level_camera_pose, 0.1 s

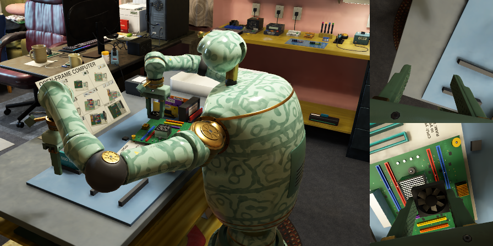R -108 641 1401, -1 100 0, -92 -1 38, 46. L -333 591 933, 0 100 0, 32 0 95, 63. Base. Camera 1595, 1 44 90, 100 -2 0
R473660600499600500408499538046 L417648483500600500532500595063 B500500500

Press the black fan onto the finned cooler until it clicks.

R479665598500600500406500533036
